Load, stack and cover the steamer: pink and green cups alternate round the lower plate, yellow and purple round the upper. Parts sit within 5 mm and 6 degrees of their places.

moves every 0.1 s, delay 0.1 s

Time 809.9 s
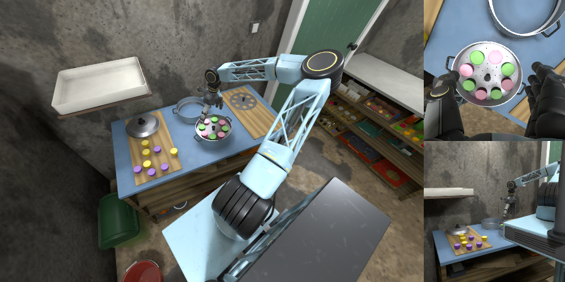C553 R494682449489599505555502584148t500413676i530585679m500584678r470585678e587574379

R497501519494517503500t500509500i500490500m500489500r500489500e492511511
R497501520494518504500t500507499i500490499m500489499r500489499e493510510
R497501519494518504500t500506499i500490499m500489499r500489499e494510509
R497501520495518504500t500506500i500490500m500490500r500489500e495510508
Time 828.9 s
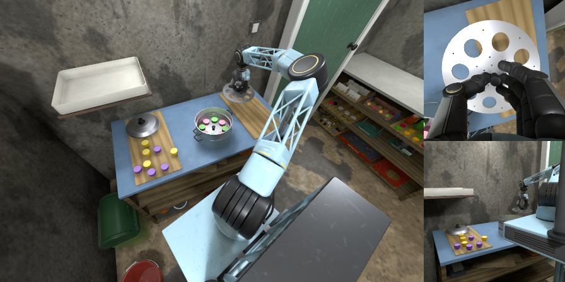C553 R544677503505597522599493509015t500482675i530515677m500520678r470515677e582580385

R467495453499502501500e503471482
R468499453499502501500e501473483
R467502452499502501500e499476486
R467502453499503500500e496476487
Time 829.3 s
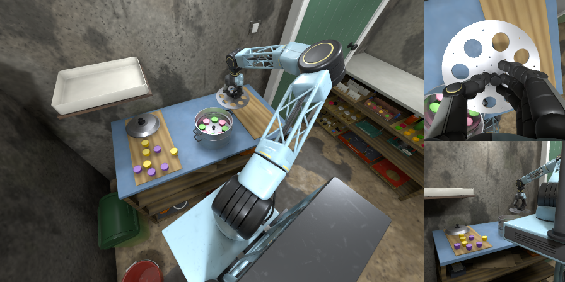C553 R531675484506598521600493506015t500482675i530515677m500520678r470515677e583567377

R467502453e494477488
R467502452499502500500e492478489
R468502453499502501500e491479490
R469502454499502501500e489480492
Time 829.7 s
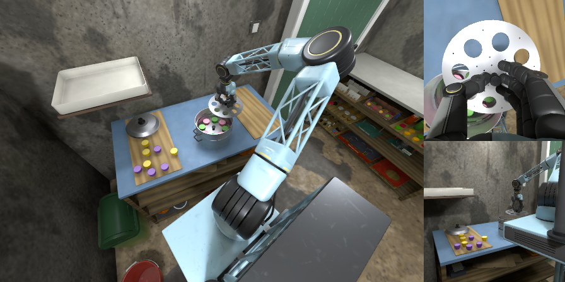C553 R518676464507597521600492503015t500482675i530515677m500520678r470515677e581557372

R472502460499502500500e489483494
R476501467499502500500e490487496
R485501478
R492501487
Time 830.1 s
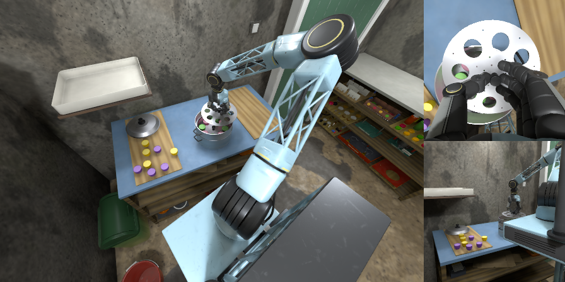C553 R507677449507598521600493500015t500482675i530515677m500520678r470515677e577549369

R496500493
R497499497
hold
hold
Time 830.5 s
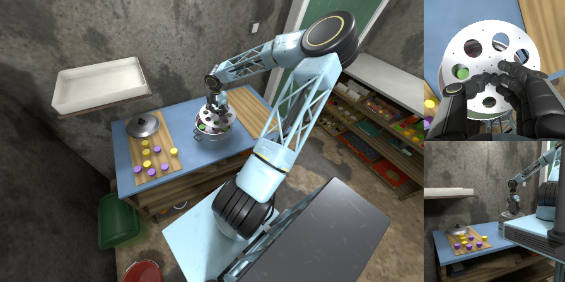C553 R506677446507598520600493500015t500482675i530515677m500520678r470515677e575548368

hold
R496500495498500500500
R491500490496499499500
R487500485495498498500e492500505
R485500483495498497500e491500506
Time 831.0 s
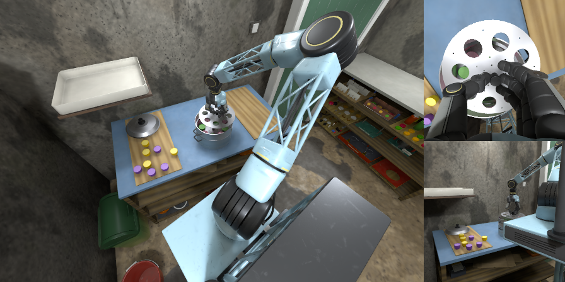C553 R504677444507598518600493501015t500482675i530515677m500520678r470515677e574548369

R487501484e493500505
R490503488
R495507494
R498509498
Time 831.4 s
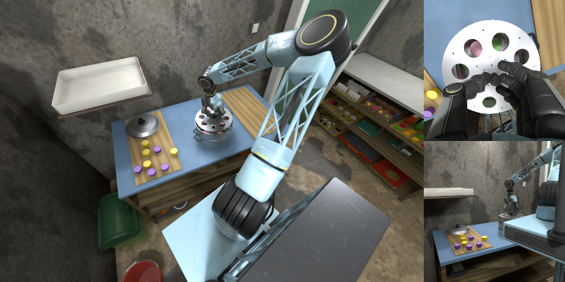C553 R499678438509599514599490503015t500482675i530515677m500520678r470515677e571547371

R500511500
R500511500
R500510500e501508505
R500509500
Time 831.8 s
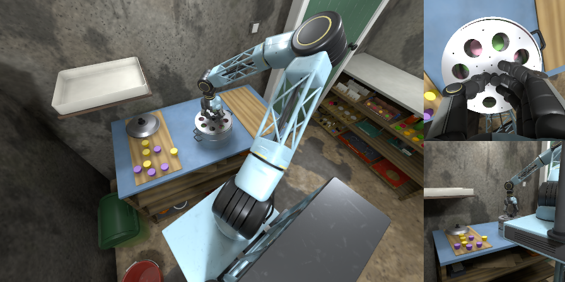C553 R498682438509599513599490503015t500482675i530515677m500520678r470515677e570549373

R500507499m500491497
R500504499
R499502500
R500500500
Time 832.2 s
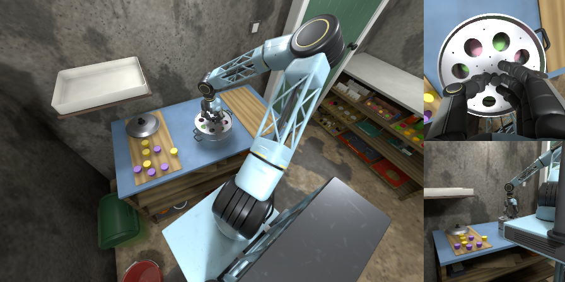C553 R498685437509599513600490503015t500482675i530515677m500520678r470515677e571551374

hold
hold
hold
R501505501
R501509501499499499500
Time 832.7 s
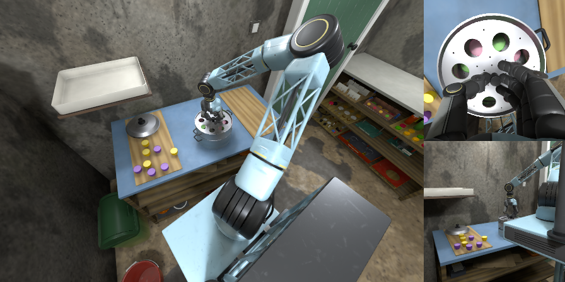C553 R498685438509599514599490503014t500482675i530515677m500520678r470515677e570551374

R501512501
R500511501500499499500t500502499m500494498
R500510500t500501500m500498499e501507506
R500508499t500499500m500501500
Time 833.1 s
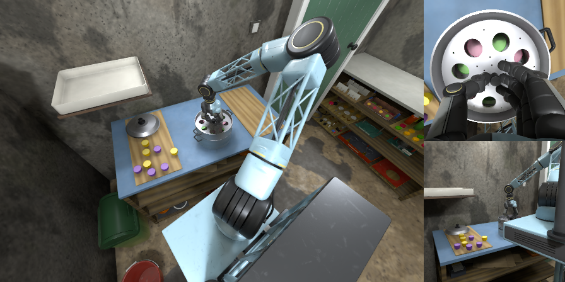C553 R499689438510599513599489504015t500482675i530515677m500520678r470515677e569553377

Ri500501500r500501500
R500500500t500499500i500502500m500501500r500502500
Rt500499500m500501500
R500498500t500497500i500504500m500503500r500504500
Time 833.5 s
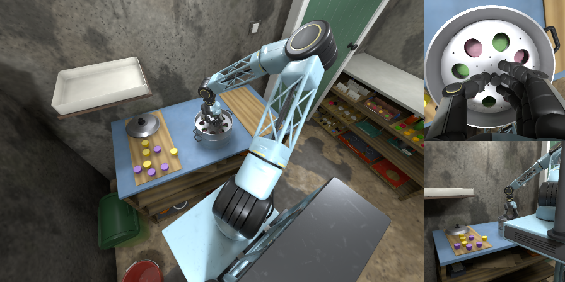C553 R499692438510599513599489504018t500480675i530516677m500521678r470515677e570555378

Rt500491500i500508501m500507500r500508501
R500498500t500486500i500512501m500511499r500512501
R500498500i500511501r500512501
Rt500493501i500508501m500504500
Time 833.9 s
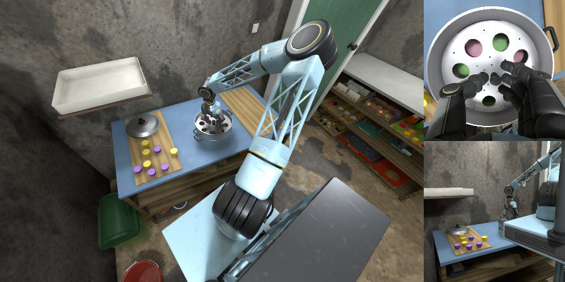C553 R499691438510599513599489504031t500474675i530523677m500527678r470523677e570554378

hold
R500498500r500502500
R499493500
R498486499
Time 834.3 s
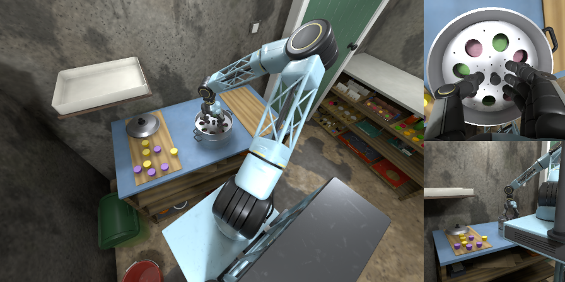C553 R499691438510599513599489504042t500466676i530531678m500532678r470531678e570554377

R496477497e501488489
R493469494501500501500e501483485
R490464492e498479483
R488466490501500501500e496479484
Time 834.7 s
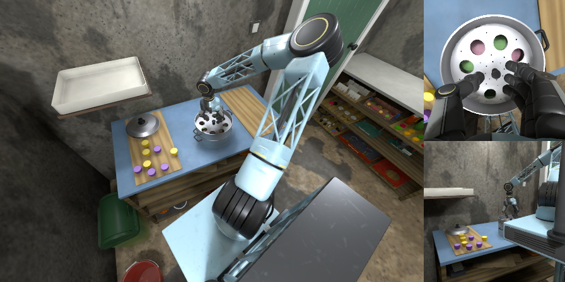C553 R497682437510599514599489504042t500466676i530531678m500531678r470531678e570549373

R490476493e496486488
R494485496e498492493
R497493498500500500500e499497497
R498496499
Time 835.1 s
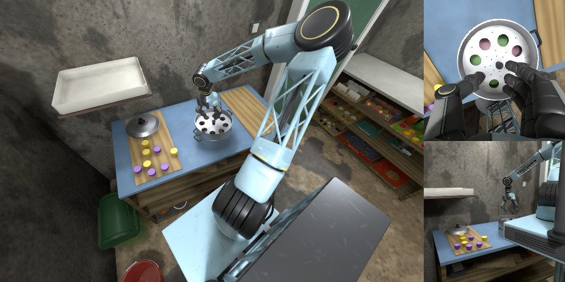C553 R493671434509598515599490504042t500466676i530531678m500531678r470531678e568542368

hold
hold
hold
Rt500497501i500506501m500503501r500505502
Rt500483505i500520503m500517504r500521503
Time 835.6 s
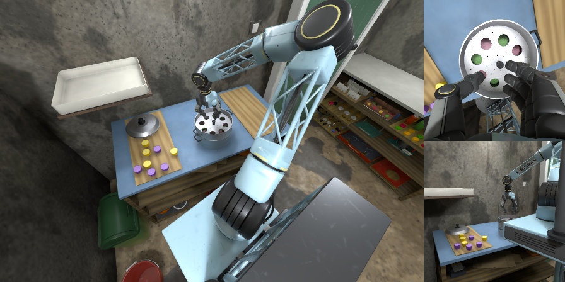C553 R493670434509598515599490504042t500466676i530531678m500531678r470531678e568542367

Rt500461505i500557499m500538504r500553501
Rt500448500i500573489m500550500r500581482
Rt500458497i500566481m500543496r500563482
Ri500543478r500537483
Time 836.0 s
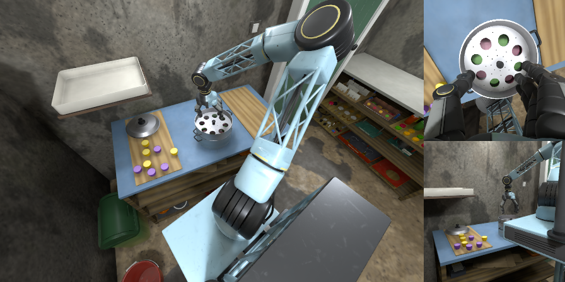C553 R493670434509598515599490504106t500436682i530580680m500565683r470580680e568542367

Rt500484495r500515490
Rt500491497i500507494r500510492
Rt500495498i500505496r500508493
R498500499500498500500t500503499i500505495m500497499
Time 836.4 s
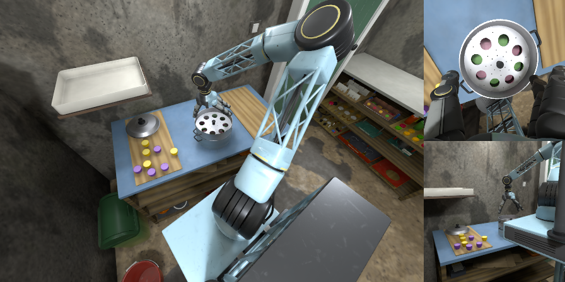C553 R493670434509598515599490504152t500408677i530620662m500590679r470619662e568542367

R493501497500495500500t500508500m500494500
R485501495500490500500t500510499m500491499
R477502492500485500500t500510499m500490500e496506508
R472503489499482500500t500509499m500489499e495508511
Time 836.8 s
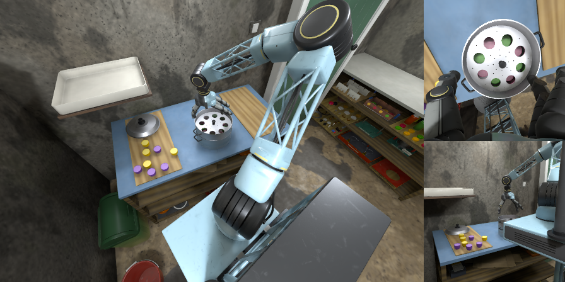C553 R490670433508598516599490511146t500414677i530624657m500584678r470624657e567542368

R470503488499481500500t500508500m500489500e493509512
R469502489499480500500t500507500m500489500e492508512
R469502489500480500500t500506500m500490500e492509512
R470503489500480500500t500507499m500489500e491509512
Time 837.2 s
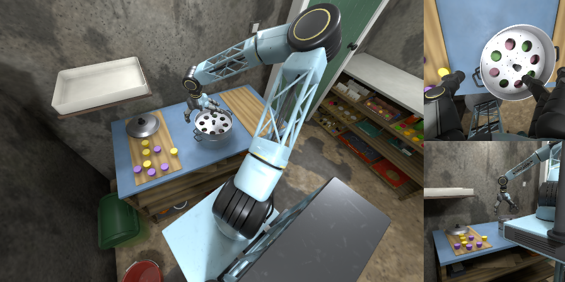C553 R478671429504599516592490537122t500424676i530624657m500570678r470624657e565545373

R470503489499481499500t500507499m500489500e490510513
R470502489499481499500t500508500m500488500e489510513
R470503489499480500500t500508500m500488500e489510513
R470503488500480500500t500509500m500488500e489510513
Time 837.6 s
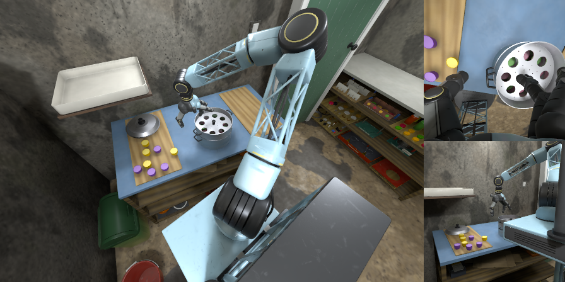C553 R466672424501599517578489561102t500432676i530624657m500557678r470624657e560549378

R470503489500480500500t500509500m500488500e488511514
R469503489500481500500t500509500m500488500e487511514
R469503489499481500500t500509500m500495500e486512514
R470502489499480500500t500509500m500495500e485512513
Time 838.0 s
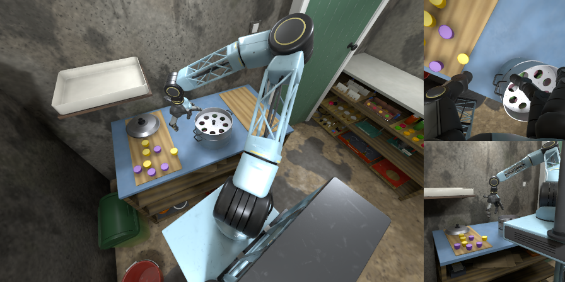C553 R453674420497599516557489581078t500441676i530624657m500543678r470624657e555553384

R470502489500480500500t500510500m500496500e485512513
R470502489500481499500t500511500e484512513
R470503489500481499500t500512500m500498500e482512513
R469503489500480500500t500501500i500500501m500496500r500500501e482513513
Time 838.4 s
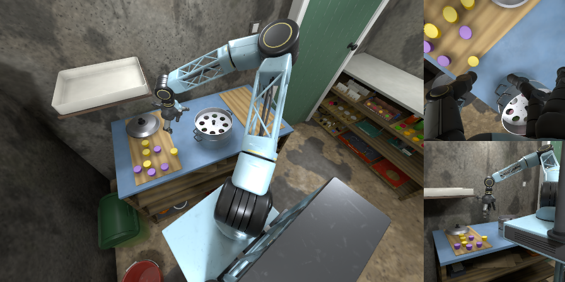C553 R440675415494599514532488594063t500452676i530624657m500538678r470624657e548558389

R470502490500480500500t500503499i500497503m500492498r500498503e482512512
R470502489500480500500t500502500i500500501m500501500r500501500e481513512
R469503489500480500500t500501500m500501500e480513511
R469503489500480500500t500504500i500499501m500498500r500499500e479513511
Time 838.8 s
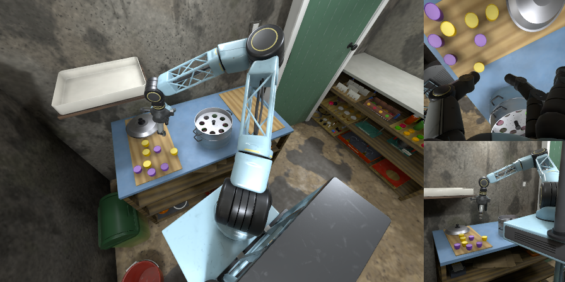C553 R428676411491599512504488599053t500457676i530624658m500532677r470624658e540563394

R470502489500481500500i500500499m500502500r500501499e478514510
R470502489501481500500i500502498e478514510
R470503489501481500500e477514509
R469505489501480500500i500503497e476515509
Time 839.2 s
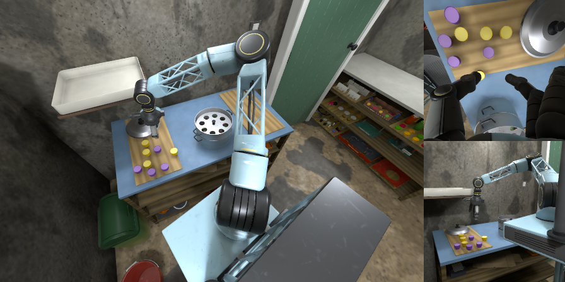C553 R415677406489599510476488596052t500460676i530621660m500535678r470625657e531569399

R470509489500480499500i500504496e475517509
R470515489500480500500i500504496e473520510
R470523490501481500500e472523510
R472534491501482500500e472529511
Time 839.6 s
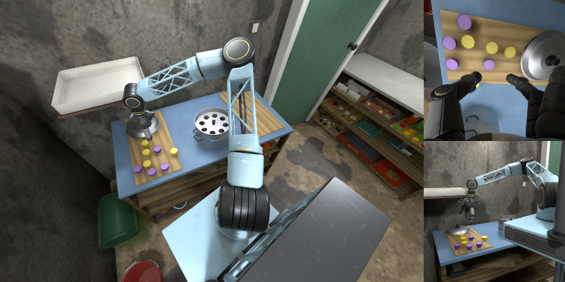C553 R402681402487599506450488586053t500460676i530621660m500536678r470625656e521576403

R476545492501485500500e474534511
R484550495500490500500e478532509
R492547497500495501500e485528507
R497537499501498501500e492521505
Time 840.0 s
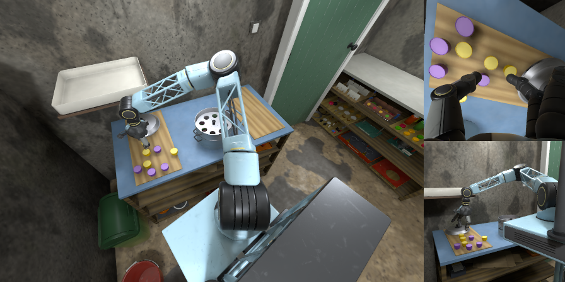C553 R393698398487599504432488573053t500460676i530621660m500536678r470625656e509589407

R500524499
R500513500
R501506500
hold
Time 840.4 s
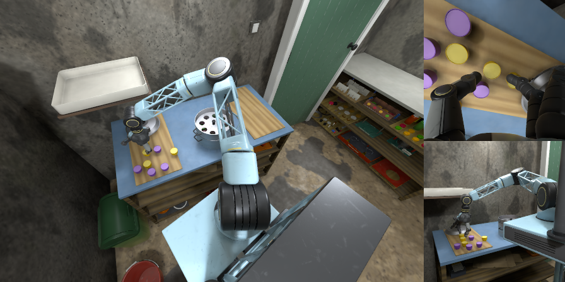C553 R392709398486599505431487571053t500460676i530621660m500536678r470625656e507595408

R500500500
hold
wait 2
R500505499
R500511499
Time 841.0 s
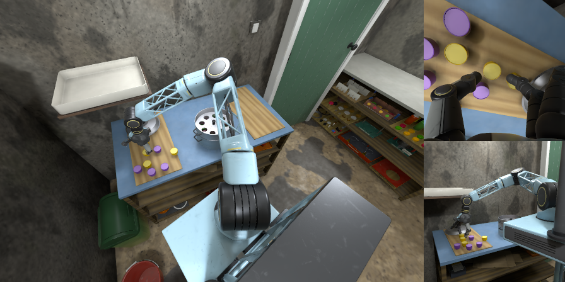C553 R392709398486599505431487571053t500460676i530621660m500536678r470625656e507595408

R500517499e499513503
R500519500t500501500i500503497m500499500e498514503
R500517500m500500501
R500512500t500503500i500501499m500496500r500496503
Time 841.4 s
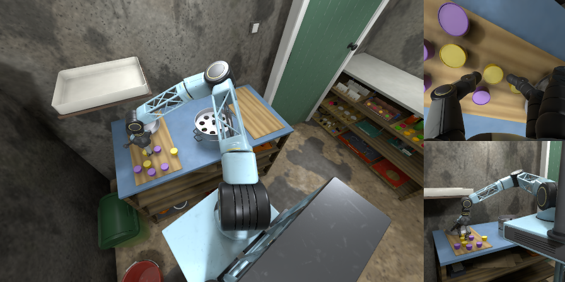C553 R392716398486599505431487571053t500460676i530621660m500536678r470625656e506599409

R500506499t500501500i500504496m500499500r500499500
hold
Rt500503499i500503497m500496499r500499501
Rt500501500i500505496m500499500r500502499
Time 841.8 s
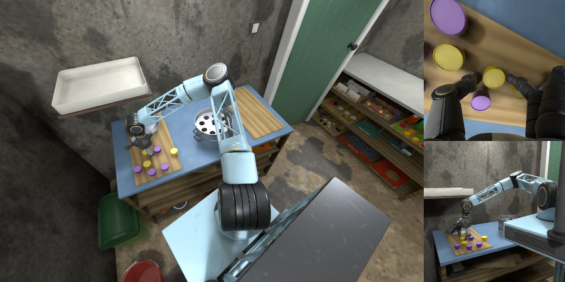C553 R392719398486599505431487571050t500462676i530620661m500535678r470623658e505601409

Rt500504500m500496500
Rt500504501m500497501
Rm500496500
Rt500501500m500499500
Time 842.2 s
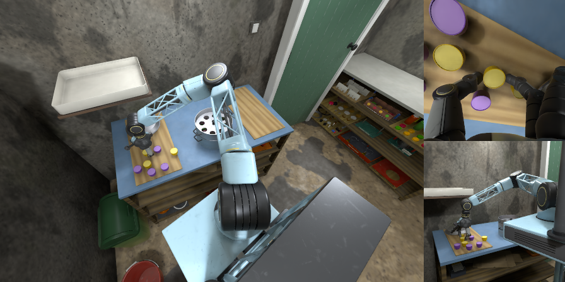C553 R392719398486599505431487571044t500464676i530622659m500532678r470625657e505601409

Rt500502499i500499500m500496499r500497502
R500499500i500497502r500495504
R500494500t500504499i500496503m500494499r500493506
R500486500i500499501r500492506
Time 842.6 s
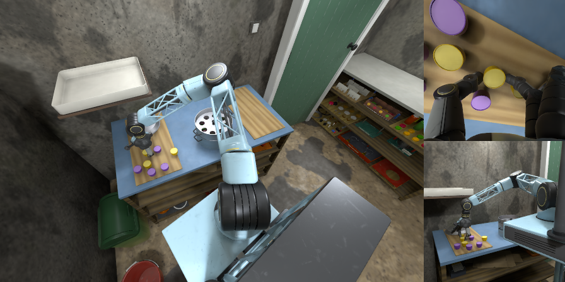C553 R392719398486599505431487571043t500465676i530617663m500531678r470621660e505601409

R503472499i500501499m500495499r500492506e509486498
R508461498499500500500
R521458496r500496503
R535461493i500498501r500497502e538469493
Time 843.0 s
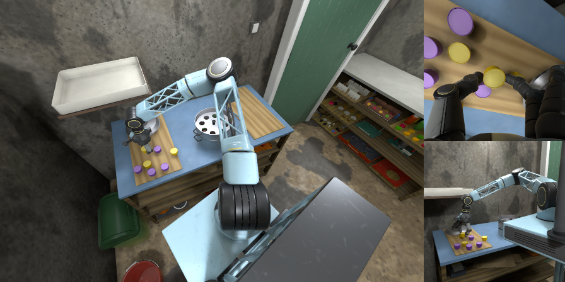C553 R394706397486599504431487571042t500465676i530616664m500531678r470613666e508595408

R544465491i500496503e546471492
R547466492e548474490
R548468493i500496503e549473487
R549470495499499499500e551475484
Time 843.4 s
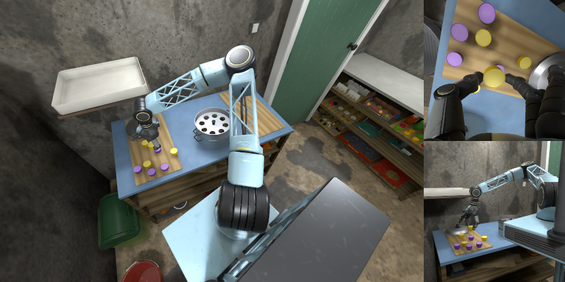C553 R412692394485599505431486571042t500465676i530613666m500531678r470611667e526582405

R550473499499498499500e553480483
R551476504499497499500e555484481
R552480511499496499500e557489480
R553484517499495500500e557494478
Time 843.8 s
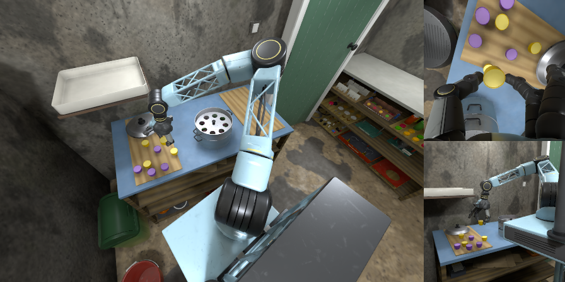C553 R432681394486599504429487569042t500465676i530611668m500531678r470611667e547573398

R552490523499495500500e555501479
R551494527500494499500e551507481
R549498531500493499500e546511482
R547499533500493499500e542512482
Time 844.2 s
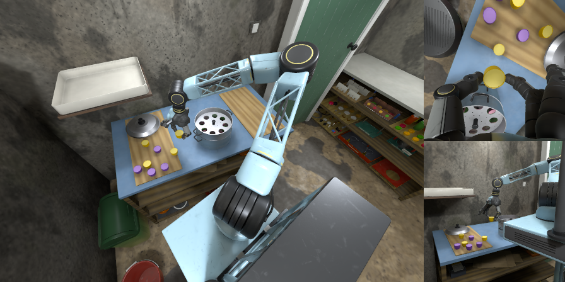C553 R453677404485599503423487563042t500465676i530611668m500531678r470611667e570573389

R547500533499493500500e538513482
R546500533500492500500e534514483
R546501533500492499500e531513484
R543503531500493499500e526513486
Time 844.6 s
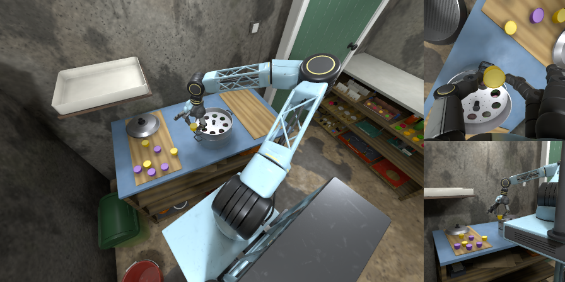C553 R473677417485599501417487554042t500465676i530611668m500531678r470611667e587578381

R533511523500496499500e519513491
R521520514500497500500
R509520507
R502515503
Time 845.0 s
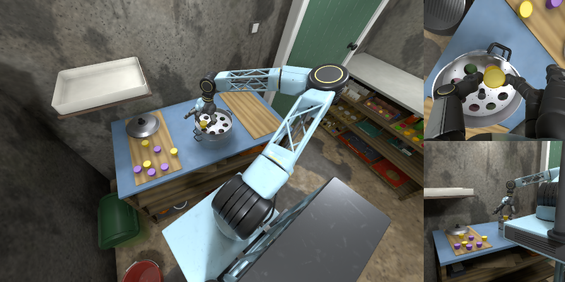C553 R485683426485599499414487549042t500465676i530611668m500531678r470611667e596585377

R499508500
hold
R500501500
hold
hold
